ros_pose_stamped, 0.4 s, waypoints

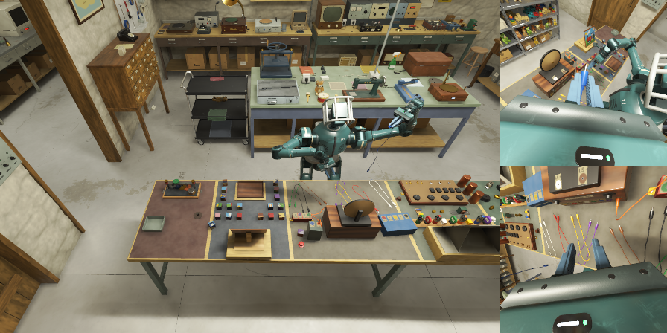R 405 -70 1123, 25 47 -85, 23 -88 -42, 31. L 303 271 1473, 43 -76 -49, -87 -50 1, 11. Base. Camera 1689 -625 2500, -71 -1 -71, 0 100 -2
right_pose: {position: {x: 0.4046, y: -0.0698, z: 1.1232}, orientation: {x: -0.957, y: -0.084, z: -0.149, w: 0.232}}
right_gripper: {position: 0.0315}
left_pose: {position: {x: 0.3027, y: 0.2705, z: 1.4734}, orientation: {x: 0.748, y: -0.428, z: 0.436, w: 0.258}}
left_gripper: {position: 0.0110}
base: {forward: 0.0000, left: 0.0000, turn_left: 0.000}

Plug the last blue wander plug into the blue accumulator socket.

right_pose: {position: {x: 0.4039, y: -0.0658, z: 1.1261}, orientation: {x: -0.957, y: -0.075, z: -0.144, w: 0.239}}
left_pose: {position: {x: 0.3027, y: 0.2702, z: 1.4914}, orientation: {x: 0.748, y: -0.427, z: 0.438, w: 0.258}}
left_gripper: {position: 0.0005}
base: {forward: -0.0001, left: 0.0001, turn_left: 0.000}
